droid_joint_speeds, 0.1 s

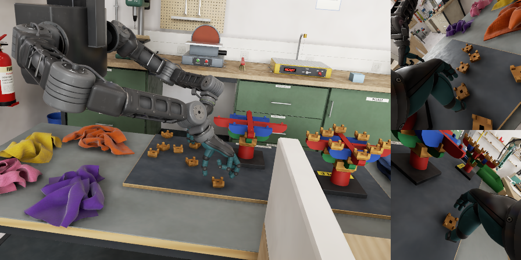R joints 79 41 -99 92 -127 46 -132, 617 -137 57, -1 0 -100, 94 34 0, 70, tips 15 4 124, 24 89 125, 7 89 125, -10 40 66. L joints 41 45 -52 101 88 -74 -57, 461 136 56, 0 0 -100, 13 99 0, 69, tips 15 -5 124, 24 -89 125, 6 -89 125, -10 -40 66. Torso joints 337. Base. Camera 783 -1106 549, -24 91 -34, 96 28 7

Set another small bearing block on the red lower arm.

[0.00, 0.00, 0.00, 0.00, 0.00, 0.00, 0.00, 0.27, 0.000, 0.000, 0.000, 0.000, 0.000, 0.000, 0.000, 0.000, 0.000, 0.000, 0.000, 0.000, -0.10, -0.05, -0.04, -0.12, -0.06, 0.10, -0.13, 0.54, 0.000, -0.015, 0.000, 0.000, 0.017, 0.000, 0.000, 0.015, 0.001, 0.000, 0.000, 0.000, 0.000, 0.000, 0.000, 0.00]
